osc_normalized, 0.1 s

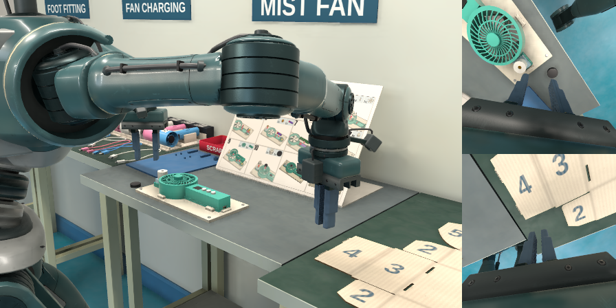R 439 -339 98, 0 0 -100, 3 -100 0, 10. L 320 237 90, 1 -1 -100, -80 60 -1, 39. Base. Camera -109 -980 452, 47 84 -27, 87 -49 0

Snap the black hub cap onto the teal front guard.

[0.000, 0.000, 0.000, 0.000, 0.000, 0.000, 0.81, -0.036, 0.040, -0.103, 0.000, 0.000, 0.000, 0.30, 0.000, 0.000, 0.000]
